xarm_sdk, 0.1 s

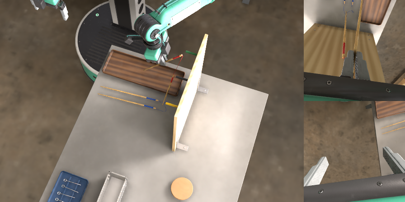R 499 46 423, 0 0 -100, 0 100 0, 110. L 488 492 339, -2 26 -97, -100 -6 1, 5. Camera 1181 790 1759, -34 -18 -92, -40 92 -3
right.set_servo_cartesian([498.7, 46.5, 422.8, -179.9, -0.1, 180.0])
right.set_gripper_position(850)
left.set_servo_cartesian([487.6, 492.0, 338.6, 179.7, 14.9, -86.5])
left.set_gripper_position(38)

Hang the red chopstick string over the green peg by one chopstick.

right.set_servo_cartesian([499.1, 46.4, 422.6, -180.0, -0.1, 180.0])
left.set_servo_cartesian([466.0, 513.0, 337.3, 179.6, 14.9, -86.5])
left.set_gripper_position(0)
